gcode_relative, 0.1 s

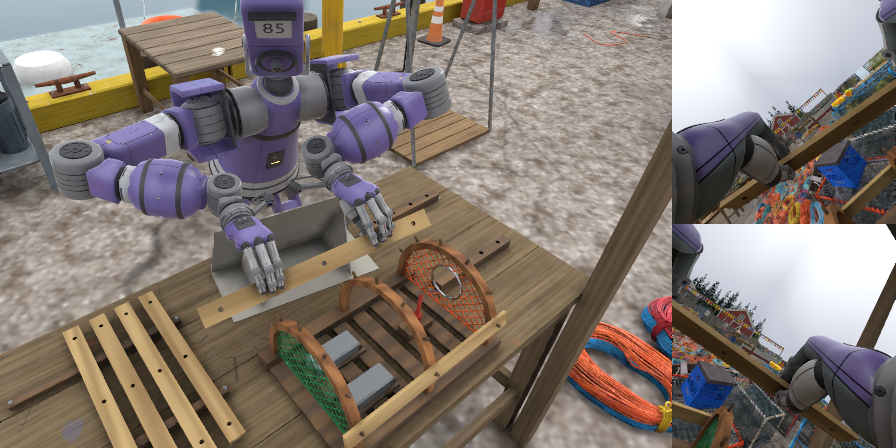R 578 -241 327, 73 0 -69, 68 -6 73, 3, tips 15 35 124, 21 53 125, 5 53 125, -12 53 122. L 580 -33 346, 69 13 -71, -72 5 -69, 3, tips 15 -36 125, 22 -53 126, 4 -55 125, -13 -54 122. Base. Camera 1137 -460 962, -65 40 -64, 50 86 2

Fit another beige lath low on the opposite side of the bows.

T1 G91 G1 X-9.1 Y8.1 Z-10.1 A0.2 B3.8 C1.3 S0.0
T2 G91 G1 X-9.8 Y8.3 Z-9.4 A0.5 B4.2 C0.8 S0.0
